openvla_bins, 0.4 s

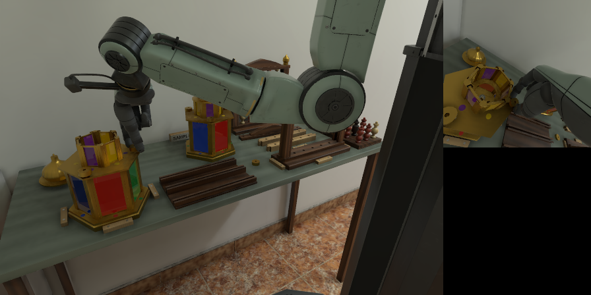R -210 -11 644, 1 89 45, -32 -42 85, 2, tips 8 41 149, 32 71 150, 8 54 83, -13 49 74. Base. Camera 423, -1 -90 -43

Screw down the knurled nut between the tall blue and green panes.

128 128 128 128 128 128 0 133 128 126 124 129 128 128 128 128 128 128 128 128 128 128
